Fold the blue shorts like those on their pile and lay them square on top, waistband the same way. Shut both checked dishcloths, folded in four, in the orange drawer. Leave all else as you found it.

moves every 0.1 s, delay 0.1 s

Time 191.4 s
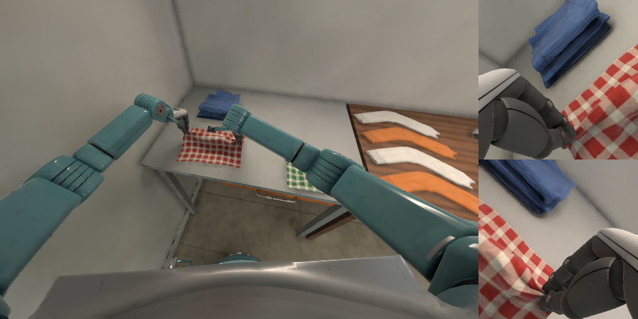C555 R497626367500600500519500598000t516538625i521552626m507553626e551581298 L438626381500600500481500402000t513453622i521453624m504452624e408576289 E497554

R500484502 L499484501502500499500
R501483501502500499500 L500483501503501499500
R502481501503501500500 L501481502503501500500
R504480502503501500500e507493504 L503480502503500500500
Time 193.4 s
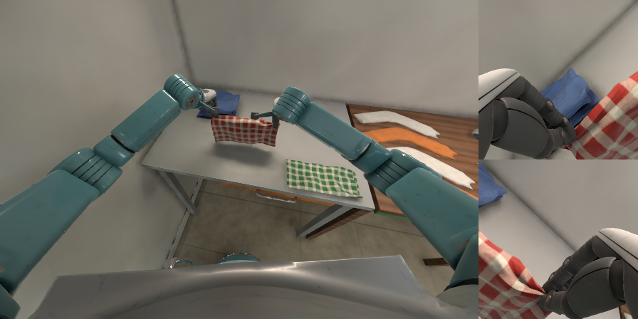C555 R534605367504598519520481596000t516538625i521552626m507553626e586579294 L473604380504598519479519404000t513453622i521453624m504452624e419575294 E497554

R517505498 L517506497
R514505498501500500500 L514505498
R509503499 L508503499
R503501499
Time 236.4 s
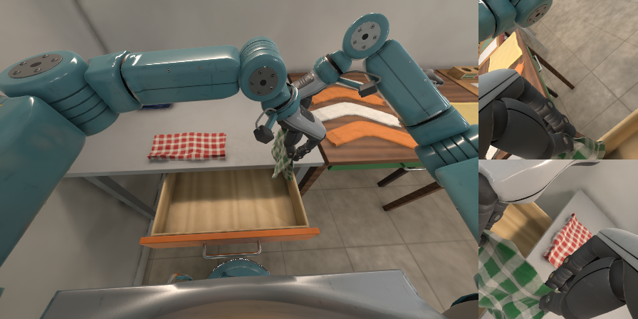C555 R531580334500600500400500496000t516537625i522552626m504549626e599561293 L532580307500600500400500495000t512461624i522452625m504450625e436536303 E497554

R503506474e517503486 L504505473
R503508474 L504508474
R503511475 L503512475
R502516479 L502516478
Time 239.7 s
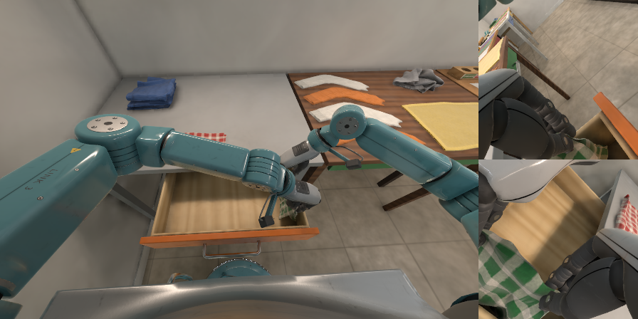C555 R537615317511599500401511496000t516537625i522552626m504549626e610573276 L539615290511599500401511495000t512461624i522452625m504450625e438560300 E497554

R479509499501500497500 L479509499500500497500
R479507499500500497500 L479508499500500497500
R479506499 L479507499
R479507499500500498500 L479507499500500498500
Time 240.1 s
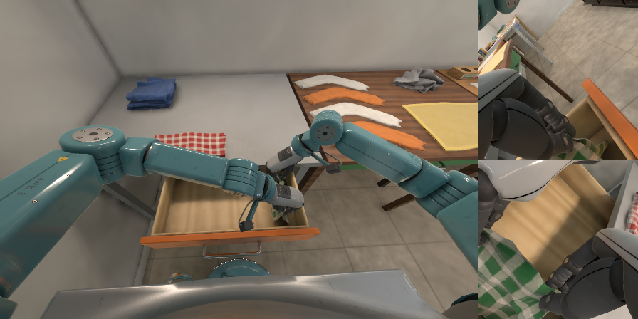C555 R528620316516599501401516495000t516537625i522552626m504548626e601578282 L529620289517599501402517495000t512461624i522452625m504450625e425565298 E497554

R479508499500500498500 L479508499500500498500
R479509499500500498500 L480510499500500498500
R482510500501500498500 L482510499
R485510499 L485509499500500499500
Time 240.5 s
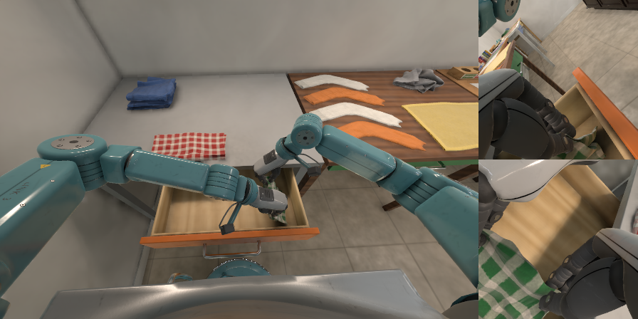C555 R519623316519598501402519495000t516537625i522552626m504548626e594581285 L521624289519598501402519495000t512461624i522452625m504450625e416567295 E497554

R488508499 L488508499
R492506500500500499500 L491506499500500499500
R495503500 L495503499
hold
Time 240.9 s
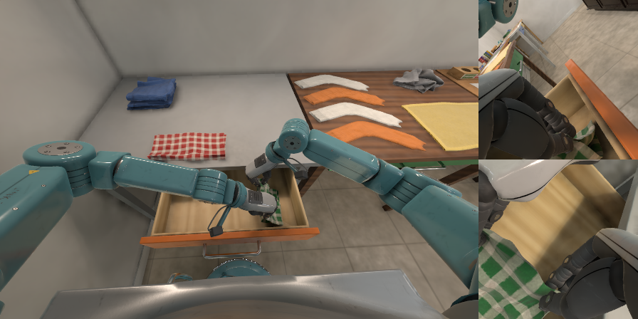C555 R515627316521598501402521495000t516537625i522552626m504548626e590582286 L516626289521598501402521495000t512461624i522452625m504450625e412568293 E497554

hold
hold
R498502500 L497502500
R494504500 L494504500
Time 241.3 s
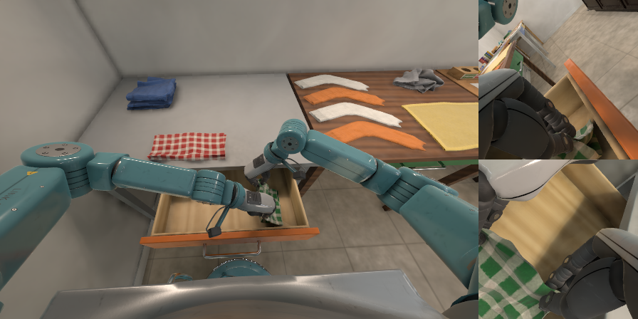C555 R514627316521598501402521496000t516537625i522552626m504548626e590583286 L516627289521598501402521496000t512461624i522452625m504450625e412568293 E497554

R491506500 L491506500
R488507500500500499500 L489508500500500499500e490499497
R487509499 L487509499
R485511499 L485511499500500499500
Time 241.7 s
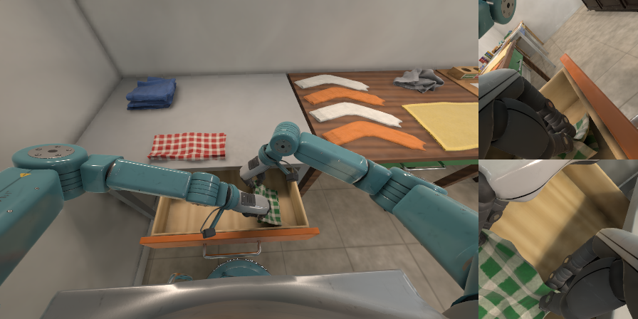C555 R510629316522598501402522496000t516537625i522552626m504548626e587584287 L512629288522598501402522496000t512461624i522452625m504450625e409568291 E497554

R485512499500500499500 L485512499
R485512500 L485513499500500499500
R485512500500500499500 L485512499
R486513500 L485513499500500499500
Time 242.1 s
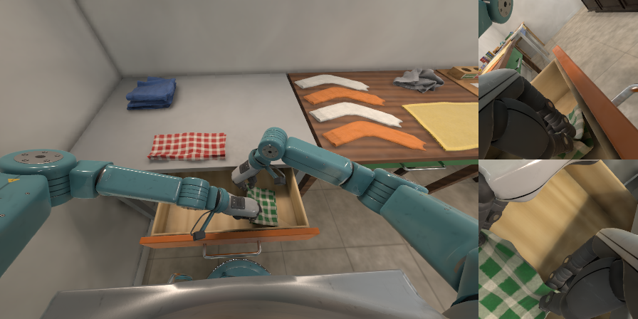C555 R503635315523597501403523496000t516537625i522552626m504548626e580587288 L505635288523597501403523496000t512461624i522452625m504450625e402569288 E497554

R486513499500500499500 L486513499
R486513499 L487513499500500499500
R487511500 L487512499
R489510500 L488510500
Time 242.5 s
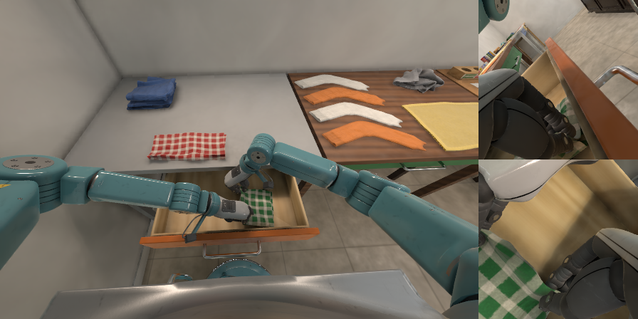C555 R498640315524597501403524496000t516537625i522552626m504548626e574589288 L499640288524597501403524496000t512461624i522452625m504450625e399570285 E497554

R491508499 L491508500
R494506500 L493506500
R496503500
hold
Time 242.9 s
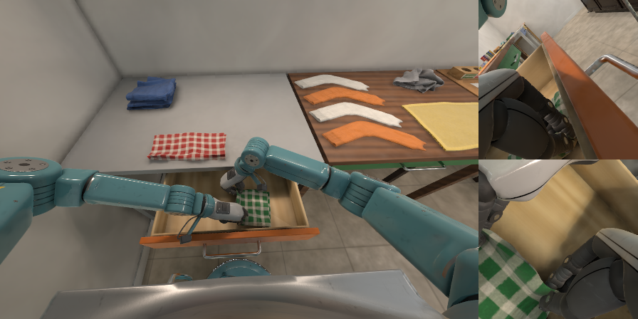C555 R495643315524597501403524496000t516537625i522552626m504548626e571590288 L496643288524597501403524496000t512461624i522452625m504450625e397569284 E497554

hold
hold
Rt504535482i497479489m501490493 Lt508465482i497520489m501510494
Rt501515493i499496496m500504498 Lt505486493i499499499m501496498
Rt499490500i500518501m500523502 Lt504512500i500480502m501483501
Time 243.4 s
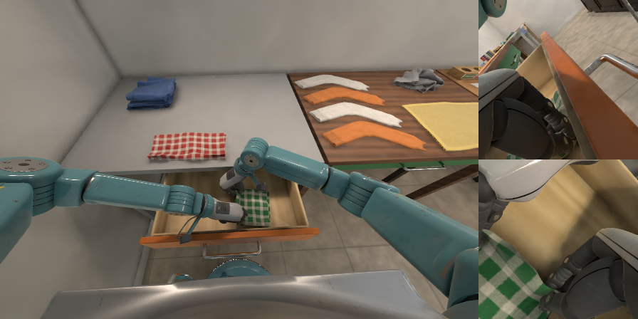C555 R495643315524597501403524496000t516538624i522553626m502548624e571590288 L496643288524597501403524496000t511460624i521451625m502448625e397569284 E497554

Rt499480500i499519500m501523501 Lt504522501i500474500m500479501
Rt499476501i499523500m502519500 Lt504526501i499475499m501478500
Rt500484500i499512499m501511499 Lt501515501i499487499m501488500
Rt500495500i500505500 Lt500505500i500496500m501495500
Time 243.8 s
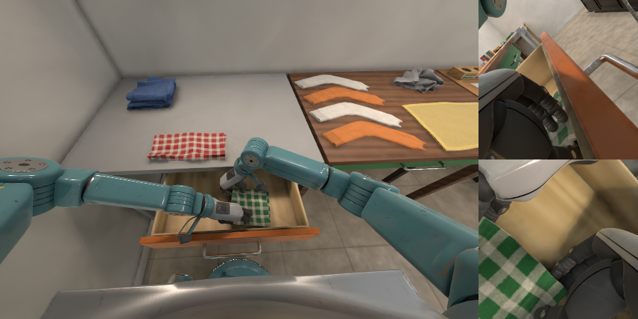C555 R495643315524597501403524496041t515518624i521575625m504572625e571590288 L496643288524597501403524496043t516482624i521424625m504425625e397569284 E497554

Rm500503500
Lt499499500m500501500
Ri500499500 Li500501500
Lt500499500
hold
R500499500 L499499500
R499499500
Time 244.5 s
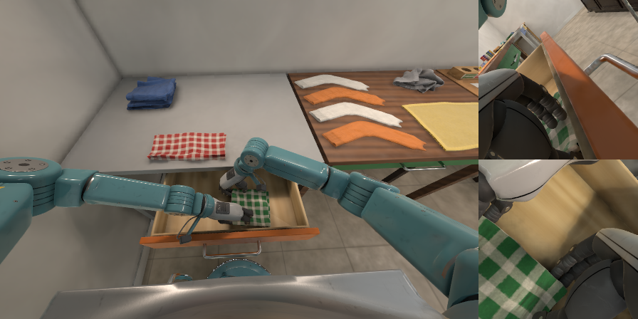C555 R495643315524597501403524495042t515518625i521575626m504575625e571590288 L496643288524597501403524496042t515482625i521425626m504425625e397569284 E497554

R497498500 L497499499
R496499500 L496499499
R495498500 L495498500
R494497500 L494497500
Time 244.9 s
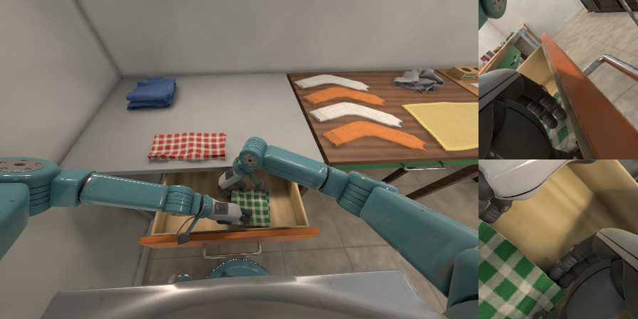C555 R493642315524597501403524496042t515518625i521575626m504575625e569590289 L495642287524597501403524496042t515481625i521425626m504425625e396568284 E497554

R493496500 L493495500
R493494499 L493494500
R493490499 L493491500
R494486500 L493487500
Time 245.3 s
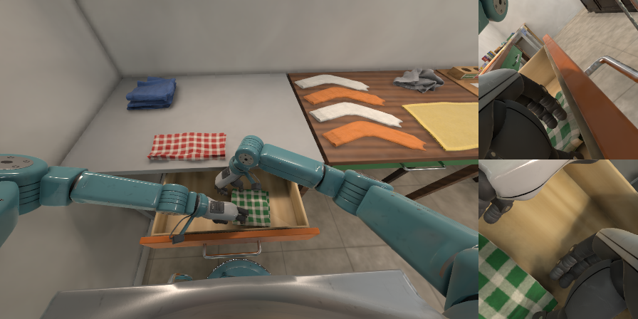C555 R490639314524597501403524496042t515518625i521575626m504575625e567589290 L492639288524597501403524496042t515481625i521425626m504425625e393565283 E497554

R495484500 L494483499
R496484500500500501500 L495479500500500502500
R497483500500500503500 L494474501500500504500
R498479500500500504500 L492468501499500505500
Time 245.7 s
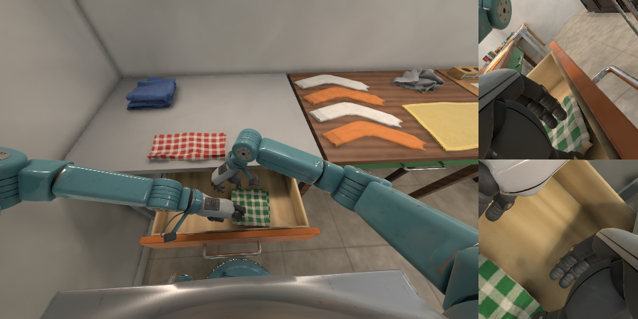C555 R488632314522598501403522496042t515518625i521575626m504575625e567587291 L489630288522598501402522496042t515481625i521425626m504425625e390558284 E497554

R498476500500500504500 L488466501499500505500
R498475500500500504500e505491506 L484466501500500504500
R498476500499500505500 L481468502500500504500
R499476500499500505500 L477470503499500504500
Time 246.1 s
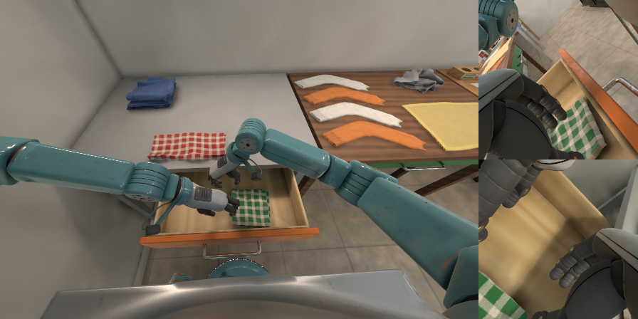C555 R487623315517599501402517496042t515518625i521575626m504575625e568585293 L483618288516599501401516495042t515481625i521425626m504425625e387546284 E497554

R500476499500500504500 L474474505499500504500e485463485
R500475500500500504500 L471477508500500504500e480478477
R500476502500500504500 L469480510500499503500e478491472
R502477503499500504500 L468484513499499502500
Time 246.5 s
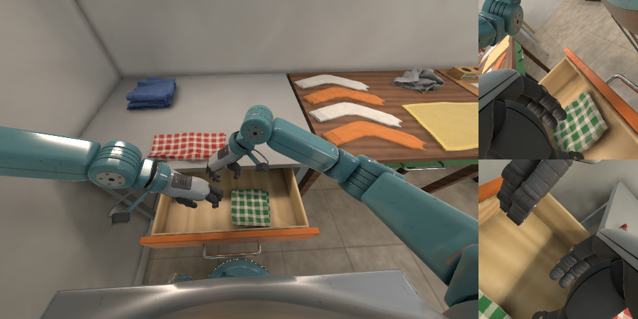C555 R487612315509600501401509495042t515518625i521575626m504575625e570582295 L470606291510599501401510495042t515481625i521425626m504425625e378531274 E497554

R503479505499500505500 L467488515499499502500
R503480507500500505500 L467490517500499502500
R503482508500500505500 L470492516500499502500
R503486507500500504500 L475495514
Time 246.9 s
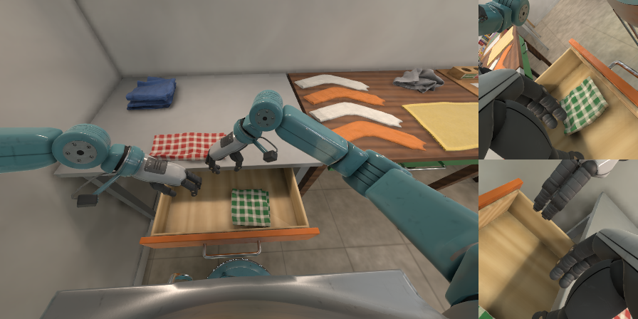C555 R488603317502600500400502495042t515518625i521575626m504575625e573579296 L456601298508600501401508493042t515481625i521425626m504425625e371532263 E497554

R502491505 L484498510500499501500
L493499505
L498500501
hold
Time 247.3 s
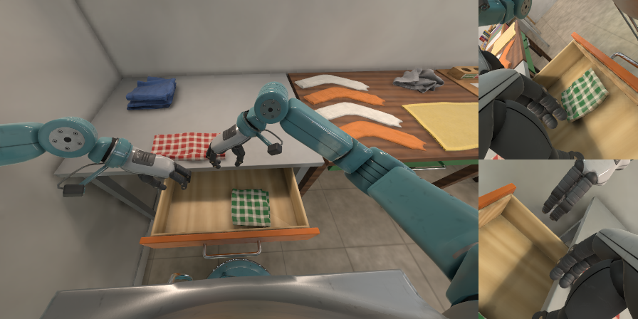C555 R488601318500600500400500495042t515518625i521575626m504575625e573578296 L452601300507600501401507492042t515481625i521425626m504425625e369533261 E497554

hold
R500500501 L497499506
L494499513500500501500
R500499502 L491498520
R499499503 L489498525500500501500
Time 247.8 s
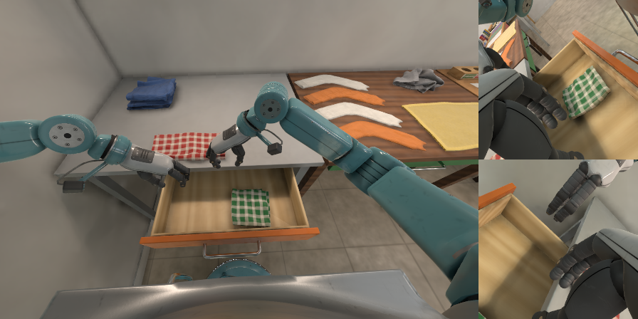C555 R488601319500600500400500495042t515518625i521575626m504575625e573578297 L450600304507600501401507492042t515481625i521425626m504425625e370533262 E497554

R499498504 L487498530e507497512
R498499504 L487498534500500502500
R498499505 L489498536
R497500506 L492499537500500502500
